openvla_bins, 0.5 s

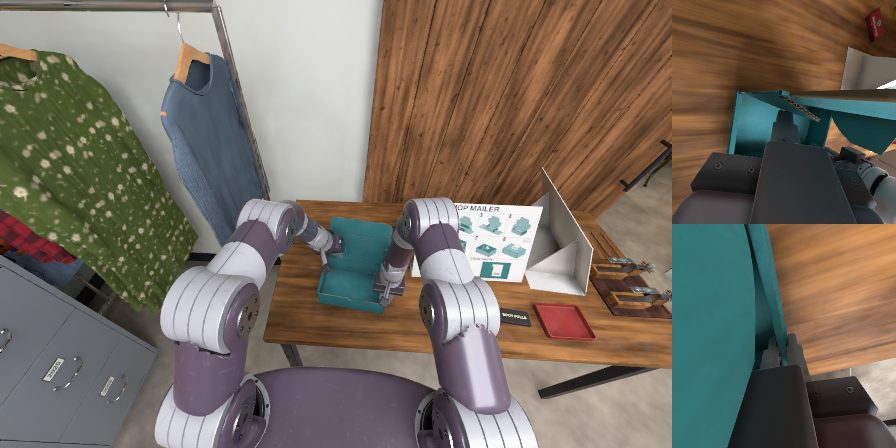R 169 259 904, -1 70 72, 98 13 -12, 14. L 11 101 915, 40 36 84, 92 -14 -38, 0. Base. Camera 903, 0 -67 -74

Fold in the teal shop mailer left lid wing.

128 128 128 128 128 128 23 130 130 126 129 127 128 0 128 128 128
